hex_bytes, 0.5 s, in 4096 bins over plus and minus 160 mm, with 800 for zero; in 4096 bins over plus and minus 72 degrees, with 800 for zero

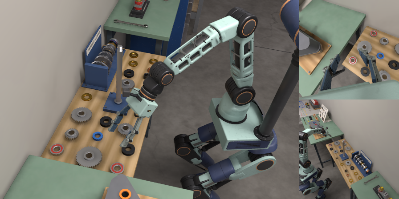R -29 915 783, -48 82 -32, -57 -1 82, 74. Base. Camera 1136, 6 68 73, 100 -9 0

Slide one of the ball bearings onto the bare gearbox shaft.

6BD7FD9C880080080076A800800800
